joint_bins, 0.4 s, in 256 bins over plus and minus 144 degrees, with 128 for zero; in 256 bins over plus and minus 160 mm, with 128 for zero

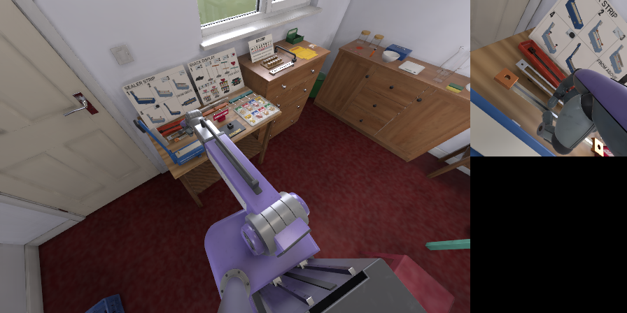R joints -8 84 89 8 -48 -13, 715 123 107, 1 -1 -100, 95 30 0, 0, tips 18 36 105, 19 58 104, 7 33 70, -8 28 64, -17 31 56. Torso joints 664. Base. Camera 20 141 831, 49 -23 -84, -43 -90 0

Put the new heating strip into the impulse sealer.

126 127 92 123 130 135 0 128 128 128 128 128 128 128 128 128 128 128 128 128 128 128 128 128 128 128
